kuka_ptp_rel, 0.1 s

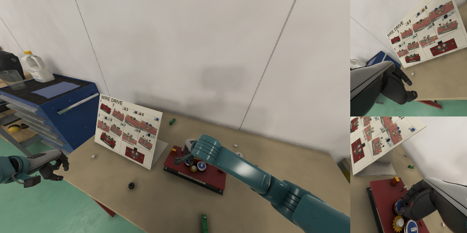R joints 38 26 -51 118 13 -96 57, 454 -110 107, 0 1 -100, 100 -2 0, 17, tips 15 31 124, 24 63 125, 7 63 125. L joints 52 89 -63 129 49 -52 54, 407 371 163, 0 0 -100, -100 0 0, 9, tips 15 -30 124, 15 -64 125, 6 -43 74. Torso joints 380. Base. Camera 131 -9 600, 79 -9 -61, -11 -99 0

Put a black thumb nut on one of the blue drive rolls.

R: PTP_REL {A1 0.01, A2 -3.10, A3 0.02, A4 -1.95, A5 -3.98, A6 -5.05, A7 4.86}
R: GRIP(2.3)
R: SET_thumb({thumb_x 1.5, thumb_y -0.9, thumb_z 0.0})
L: PTP_REL {A1 0.00, A2 0.02, A3 0.00, A4 0.05, A5 -0.03, A6 -0.02, A7 0.04}
L: GRIP(8.6)
